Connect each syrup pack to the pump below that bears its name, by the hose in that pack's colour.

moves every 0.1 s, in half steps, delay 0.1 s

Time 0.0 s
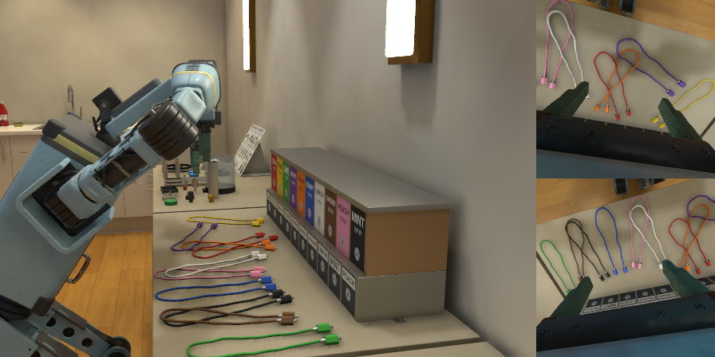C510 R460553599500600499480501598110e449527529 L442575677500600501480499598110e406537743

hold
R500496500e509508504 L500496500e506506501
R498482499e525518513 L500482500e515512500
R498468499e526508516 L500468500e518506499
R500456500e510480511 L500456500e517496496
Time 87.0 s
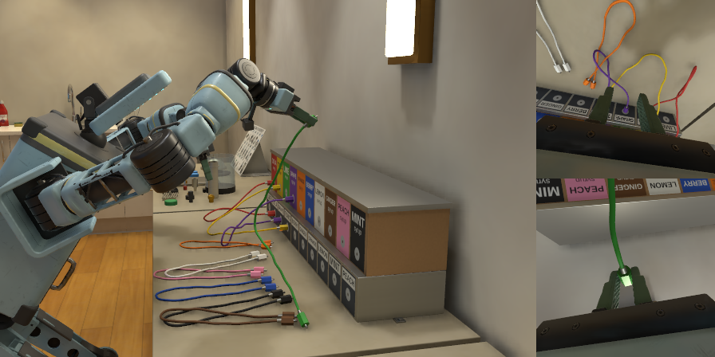C510 R529529582578550538456500590019e451539504 L451585697526597505480500598038e379550742

hold
hold
hold
R523490508
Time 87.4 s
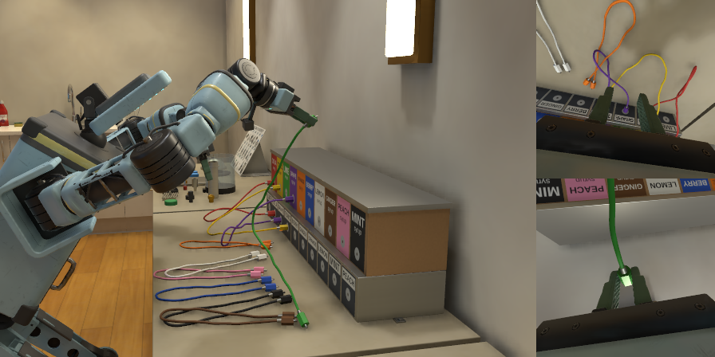C510 R529529582578550538456500590019e451539504 L451585697526597505480500598038e379550742

R549480517
R571474528499500502500
R582472537
R577480555
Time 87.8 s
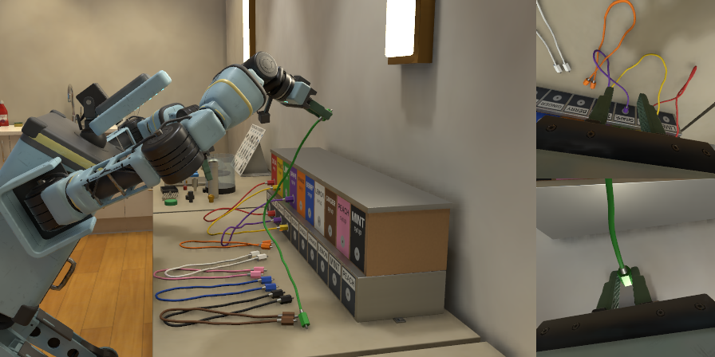C510 R540524587577551539455500589019e454537513 L451585697526597505480500598038e379550742

R558494573500500500500
R524514586
R495528593
R476538592498500499500
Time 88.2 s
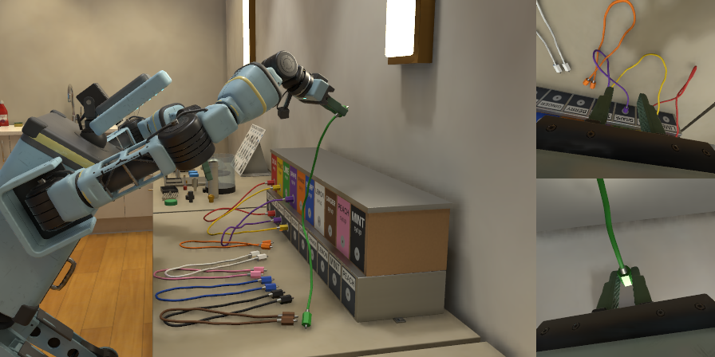C510 R549526605577551538455500589019e458534538 L451585697525597505480500598038e379549742

R466542588499500502500
R465544587
R465542587499500502500
R470536574
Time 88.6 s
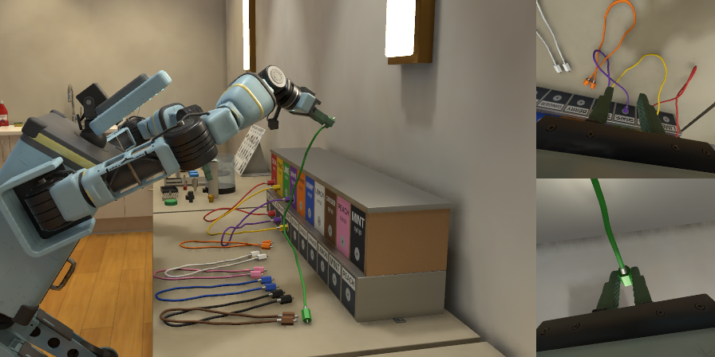C510 R542535625576552538455500590019e459536546 L451585697525597505480500598038e379550742

R476526555499500502500
R487514529
hold
hold
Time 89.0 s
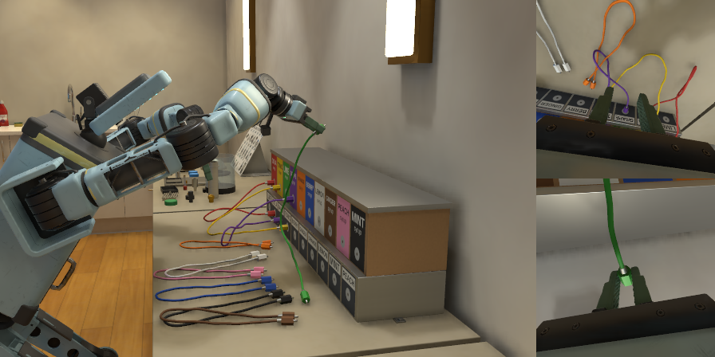C510 R539539633576553538456500590019e459537551 L451585697526597505480500598038e379550742

hold
hold
hold
hold
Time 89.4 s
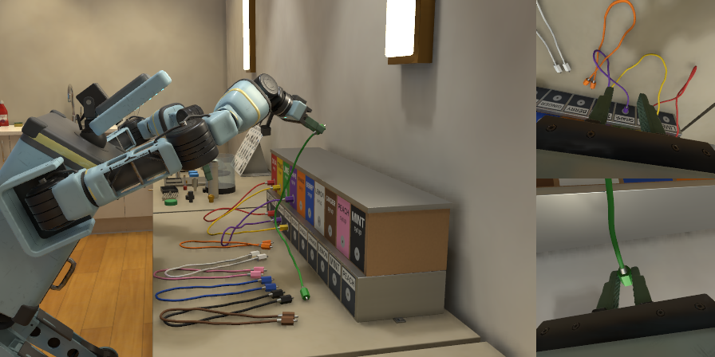C510 R539539632576553538455500590019e459537551 L451585697526597505480500598038e379550742

hold
B500502500
B500505500
B501509500
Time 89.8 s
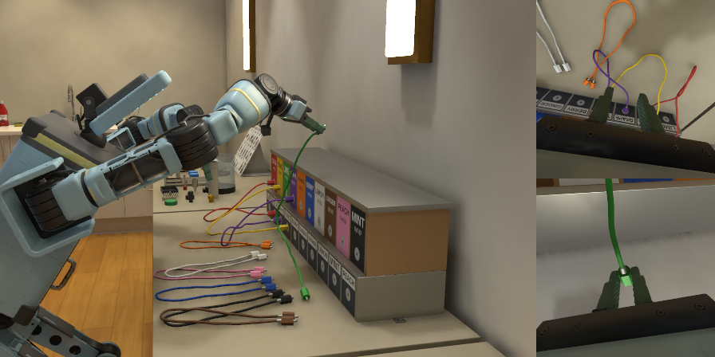C510 R539539633576553538455500590019e458537552 L451585698525597505480500598038e378550743

B501512500
B501515500
B501519500
B502522500
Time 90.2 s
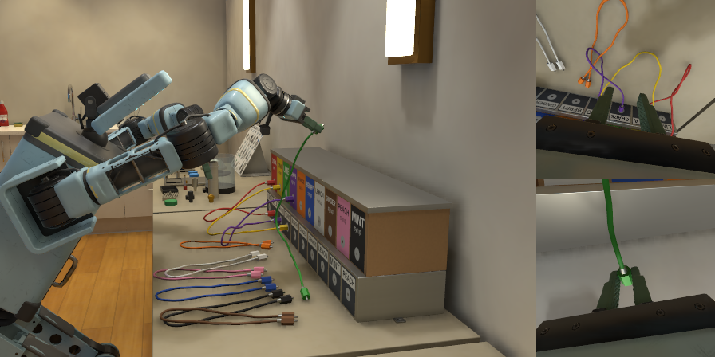C510 R538539638576553538455500590019e458537556 L450585703525597505480500598038e378550747

B502525501
B502527501
B502529500
B503531500
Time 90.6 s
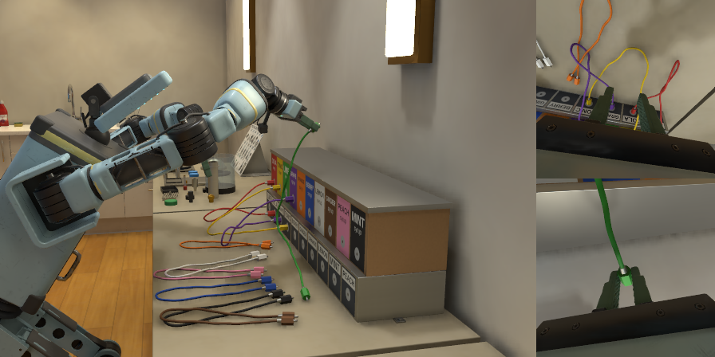C510 R537539650576553538455500589019e457537567 L449585715525597505480500598038e376550758

B503534500
B503535500
B503536501
B503537501
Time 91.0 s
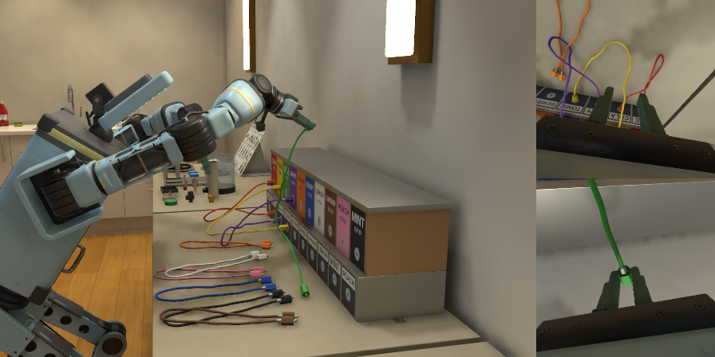C510 R535539665576553538455500589019e455537581 L447585730525597505480500598038e374550773

B503538500
B503539500
B503539501
B503538501
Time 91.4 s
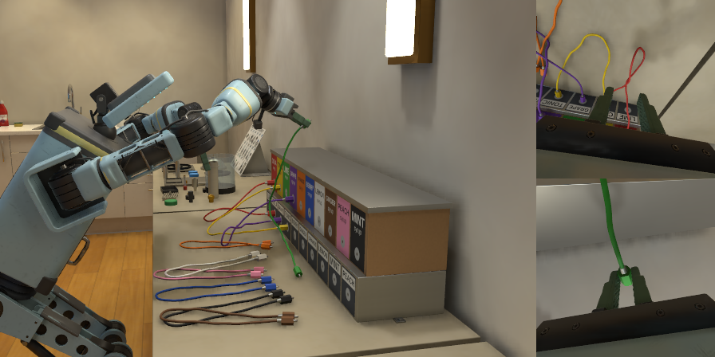C510 R532539684576553538455500589019e452537602 L444585749525597505480500598038e371550794

B503537500
B503536500
B502535500
B502534500
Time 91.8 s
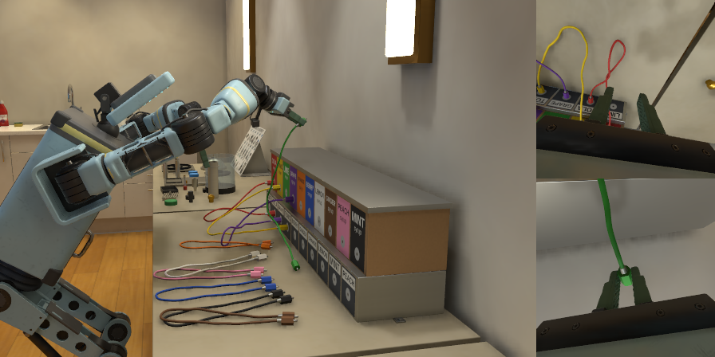C510 R530539700576553538455500589019e450537618 L441585765525597505479500598038e369550809

B502532501
B503530501
B503527500
B502524500
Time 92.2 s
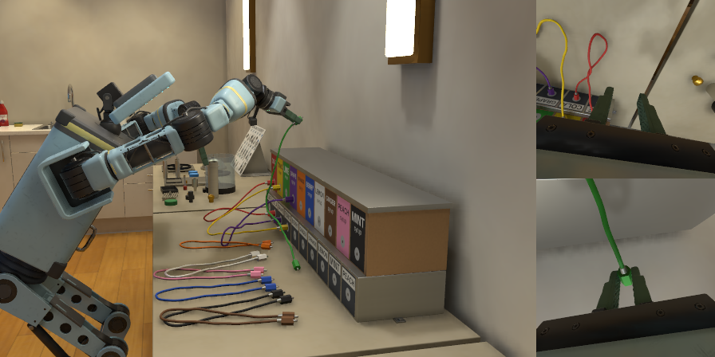C510 R528539714576553538455500589019e448537632 L439585779525597505479500598038e367550823

B501522500
B501519500
B501515500
B501512500
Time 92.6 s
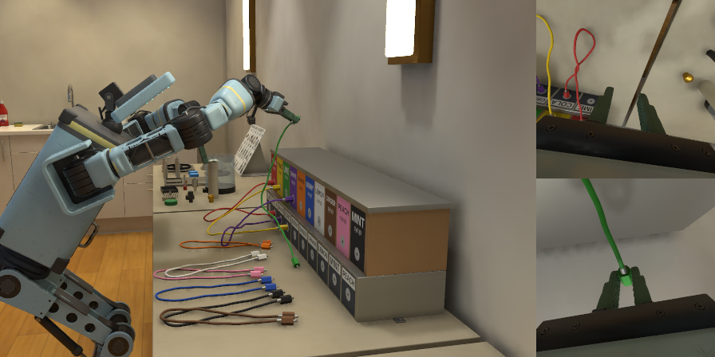C510 R526538723576553538455500589019e447537640 L438585787526597505479500598038e365550831

B501509500
B501505500
hold
hold
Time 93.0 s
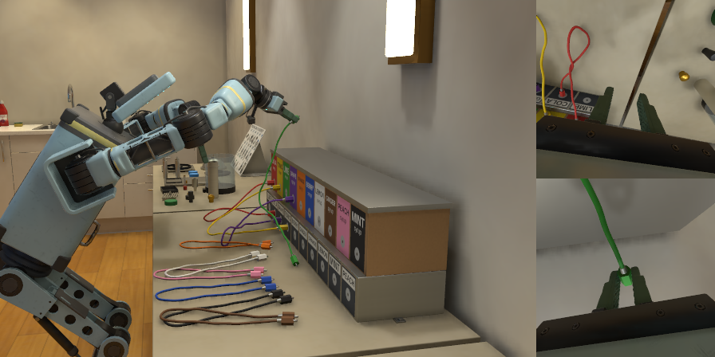C510 R526539725576553538455500589019e446537643 L438585790525597505479500598038e365550834

hold
hold
hold
hold
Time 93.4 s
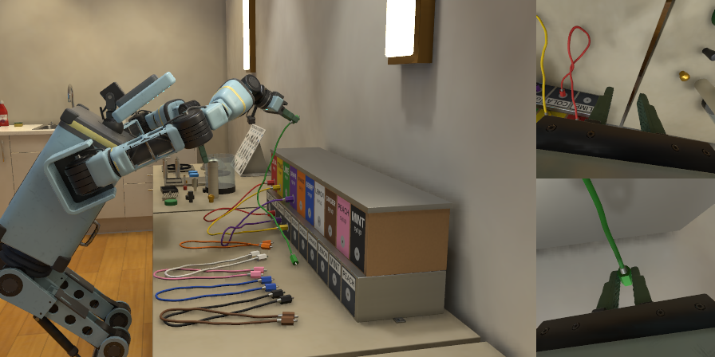C510 R526538725576553538455500589019e446537643 L438585789525597505479500598038e365550834

hold
hold
hold
hold
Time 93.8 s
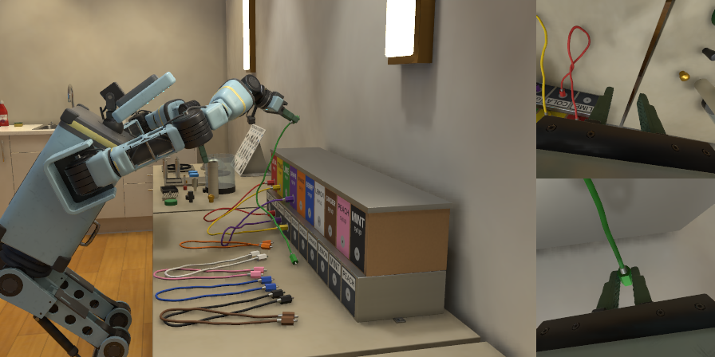C510 R526538725576553538455500589019e446537643 L438585789525597505479500598038e365550834

hold
hold
hold
hold
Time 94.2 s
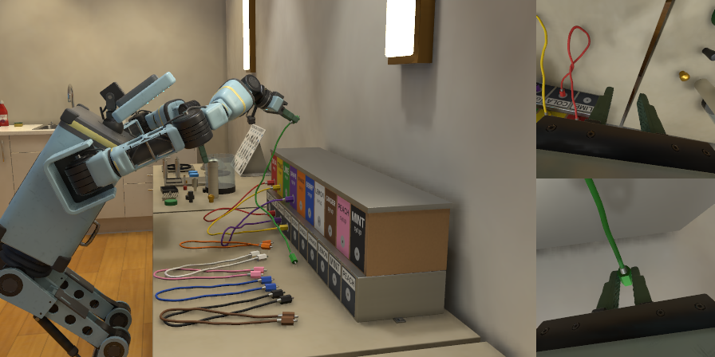C510 R526538725576553538455500589019e446537643 L438585789525597505479500598038e365550834

hold
hold
hold
R474502495
R445506487499502502500
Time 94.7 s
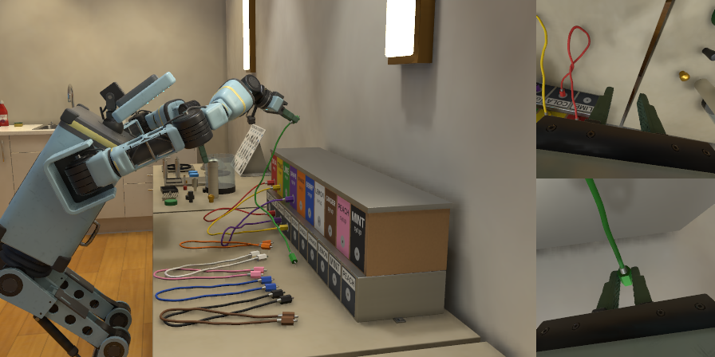C510 R526539725576553538455500589019e446537641 L438585789525597505479500598038e365550834

R425524481496506509500
R417548480492508518500
R426572484488512523500
R441590485486514527500
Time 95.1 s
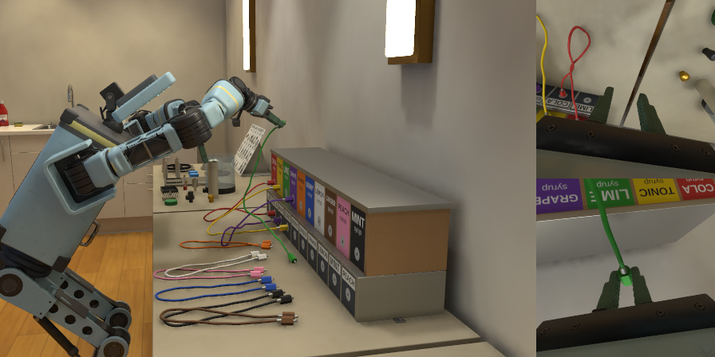C510 R509546721573560533459500591019e447536633 L438585789526597505479500598038e365550834

R455604489488514528500
R466608492490514528500
R475608493490514528500
R482610497491514527500
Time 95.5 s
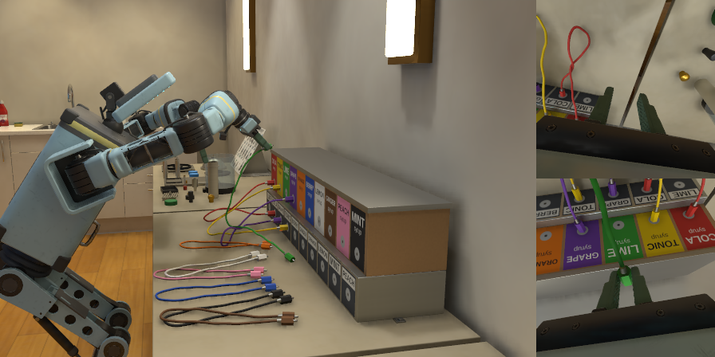C510 R500568718562576519470500595019e449542635 L438585789525597505479500598038e365550834

R488608502494512524500
R500606504496510520500
R524598510
R546586513499502502500
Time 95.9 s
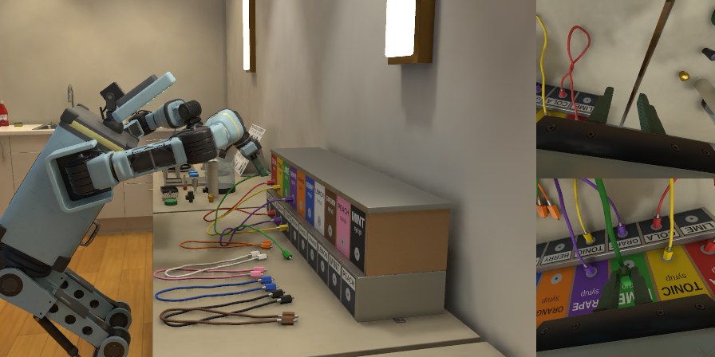C510 R499592719550586511477501597019e451553639 L438585789525597505479500598038e365550834

R554566512
R547544512
R527520507
hold
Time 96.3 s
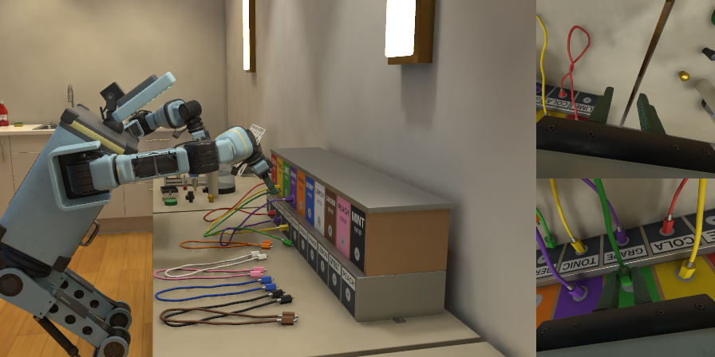C510 R509605721550586510478501598019e452559645 L438585789525597505479500598038e365550834

R500498500
hold
hold
R506498501498500504500
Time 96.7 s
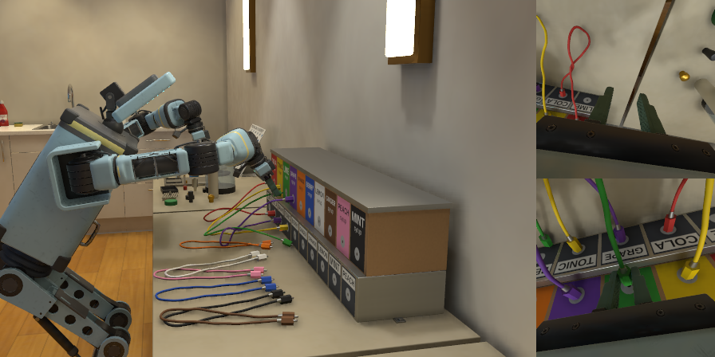C510 R509605721550586511478501598019e452559645 L438585789525597505479500598038e365550834

R513498501499502506500
R514498504
R514500502
R516500503
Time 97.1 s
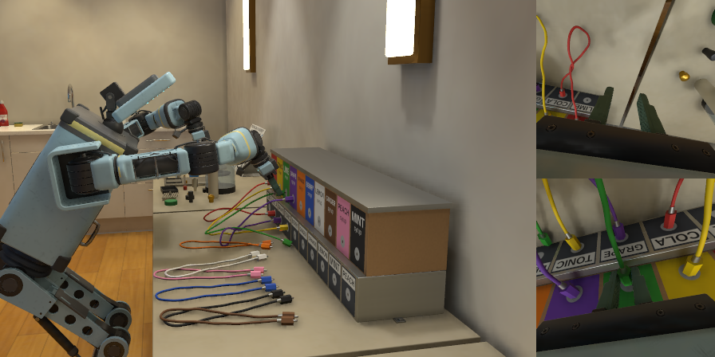C510 R512605722547587510479501598019e451559648 L438585789525597505479500598038e365550834

R520500504
R530500506
R539498506
R535498504
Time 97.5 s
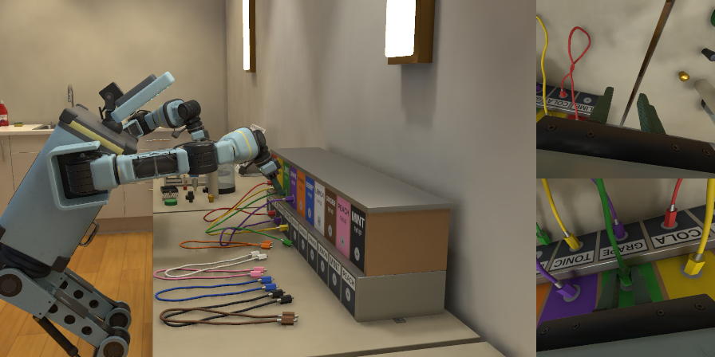C510 R514605722545589509479501598019e451560652 L437585789526596505479500598038e365550834

hold
hold
R531498505
R533500505
hold
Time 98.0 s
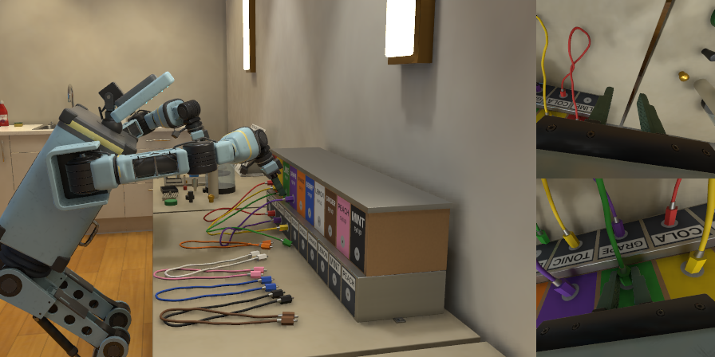C510 R514605722544589508479501598019e450560653 L437585789526596505479500598038e365550834

R531500505
R514500502
R499500497
R494500498
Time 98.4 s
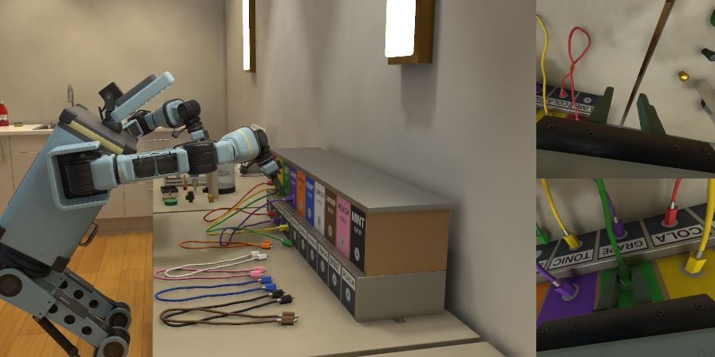C510 R514605722545589509479501598019e451560650 L438585789526597505479500598038e365550834

hold
R496498498
hold
R496498498500500500519
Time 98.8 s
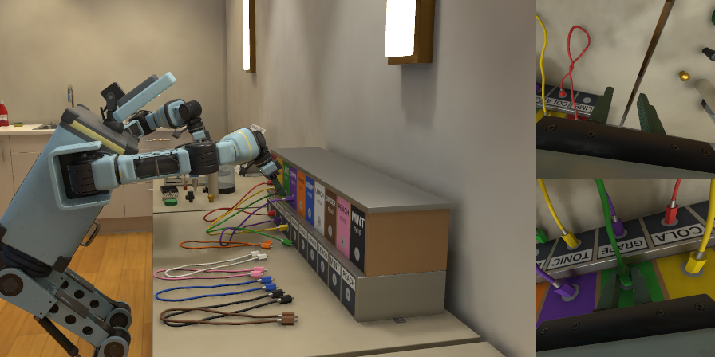C510 R514605722548587510479500598019e451560649 L438585789525597505479500598038e365550834

hold
hold
hold
hold
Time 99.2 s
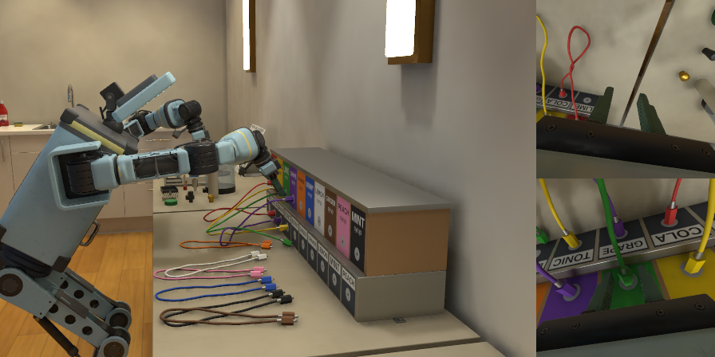C510 R514605722548587510479500598038e451559649 L438585789525597505479500598038e365550834

hold
hold
R488482497
R474462495
R456450492
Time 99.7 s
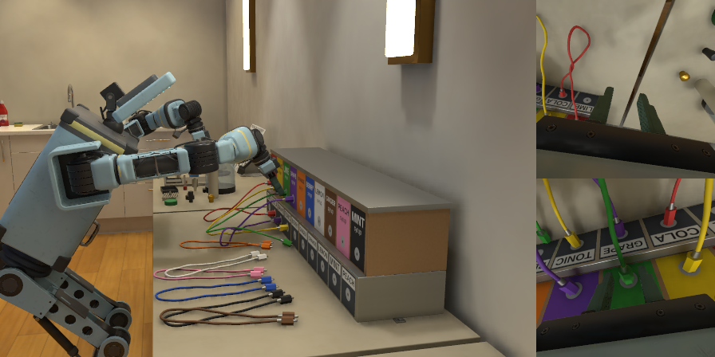C510 R512602722548587510479500598038e451559648 L438585789525597505479500598038e365550834

R440450487
R428458484
R422472484
R418486482
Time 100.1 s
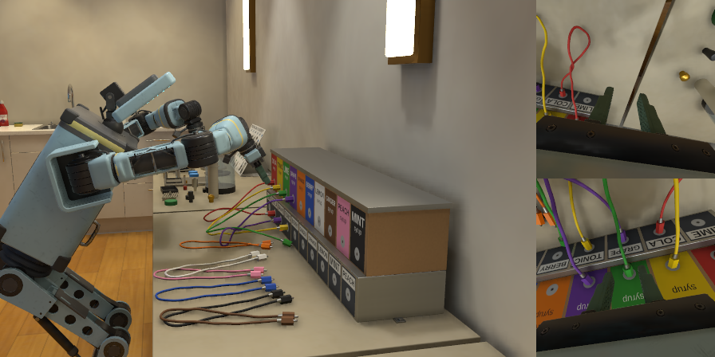C510 R496592718548587510479500598038e451551638 L438585789525597505479500598038e365550834

R418494482
R430498485
R446500490
R470502494
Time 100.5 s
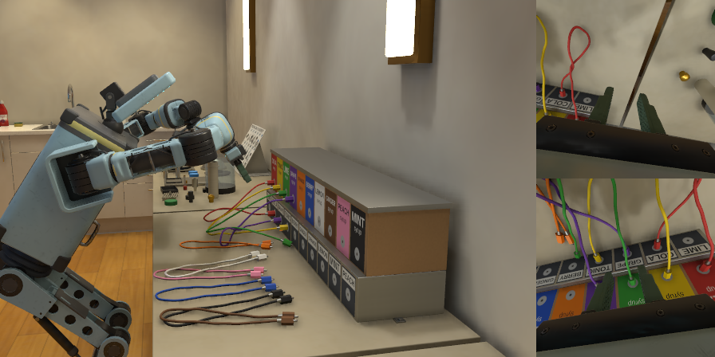C510 R482591715548587510479500598038e451549634 L438585789525597505479500598038e365550834

hold
R500502500
hold
hold
hold
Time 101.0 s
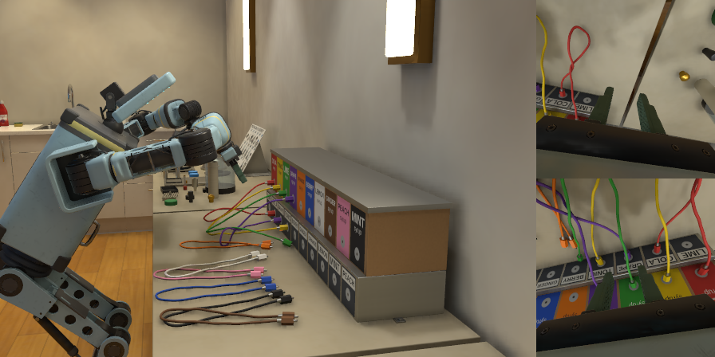C510 R480591715548587510479500598038e451549633 L438585789525597505479500598038e365550834

B500499500
B500496500
B500492500
B499488499
B499485499
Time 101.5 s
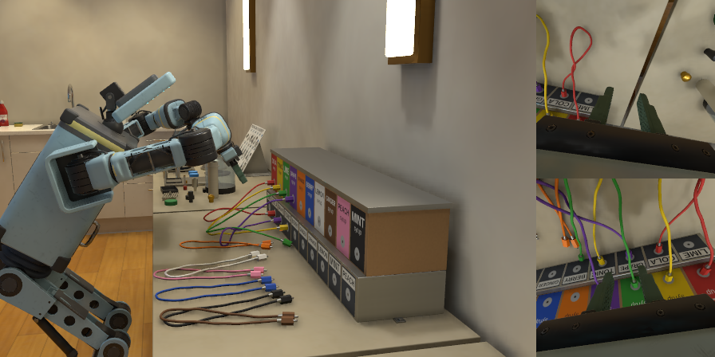C510 R480591712548587510479500598038e451549630 L439585786525597505479500598038e366550830

B499481499
B499477499
B499474499
B499471499
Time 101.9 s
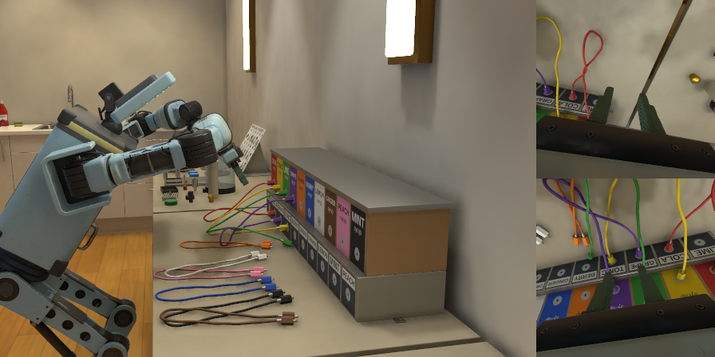C510 R482591702548587510479500598038e453549620 L440585776526597505480500598038e368550821

B499469499
B499467499
B499465499
B498464498
